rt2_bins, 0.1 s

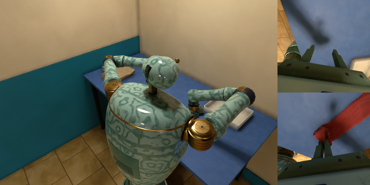R 386 -109 880, -15 -22 -97, 75 -66 3, 7. L 425 222 1002, 8 -5 -100, 87 -49 9, 60. Base. Camera -451 -370 1778, 61 52 -61, 63 -78 -4

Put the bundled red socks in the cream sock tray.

0 132 125 128 135 135 134 245 128 128 128 128 128 128 117 128 128 128
